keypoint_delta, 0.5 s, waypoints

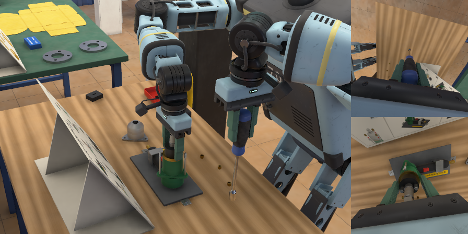R 6 725 1041, -1 100 0, -46 0 89, 58. L 142 516 802, -1 100 0, -90 -1 -44, 29. Base. Camera 849, 1 51 86, 100 -2 0

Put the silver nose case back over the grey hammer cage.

R501481500500500501500500501 L500499500526501513474501488 B500500500
